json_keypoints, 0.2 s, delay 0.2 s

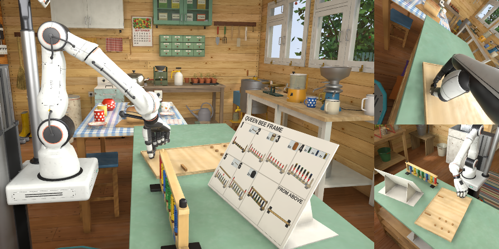R 438 127 30, -1 0 -100, 34 94 0, 4, tips 21 47 177, 22 84 178, 9 62 106, -14 57 94, -30 56 85. Base. Camera 386 -1229 486, 15 96 -23, 99 -15 1
{"arm": {"points": [439.1, 126.4, 150.4, 434.4, 115.4, 30.4, 442.6, 138.3, 30.5], "thumb": [21.4, 47.5, 176.8], "index": [22.4, 84.0, 178.3], "middle": [8.9, 62.1, 105.6], "ring": [-14.0, 56.9, 93.6], "little": [-30.3, 55.9, 84.7]}, "base": [0.0, 0.0, 0.000]}

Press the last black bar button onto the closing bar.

{"arm": {"points": [441.2, 103.1, 186.7, 436.4, 94.6, 66.6, 444.8, 112.8, 66.7], "thumb": [22.4, 56.5, 174.8], "index": [23.5, 76.6, 176.1], "middle": [9.0, 61.5, 96.9], "ring": [-14.0, 56.9, 86.4], "little": [-29.4, 57.2, 77.5]}, "base": [0.1, 0.2, 0.000]}
